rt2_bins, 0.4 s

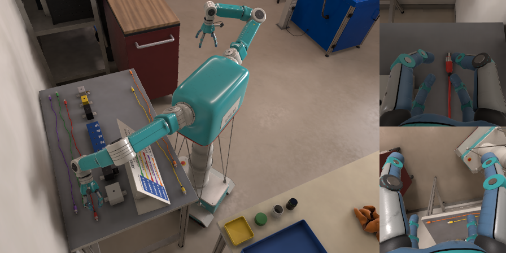R 283 -392 318, 0 0 -100, 0 100 0, 126, tips 0 -73 123, 72 0 123, 0 72 123, -72 0 123. L 156 741 77, -57 34 -75, -8 88 47, 38, tips 0 26 123, 25 0 123, 0 -26 123, -25 0 123. Base. Camera -469 993 1419, 32 -54 -78, -82 -57 6

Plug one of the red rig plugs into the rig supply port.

0 128 128 128 128 128 128 0 128 128 128 128 128 128 128 128 128 128 128 128 123 143 94 128 128 129 179 128 128 128 128 128 128 128 128 128 128 128 128 128 128 128
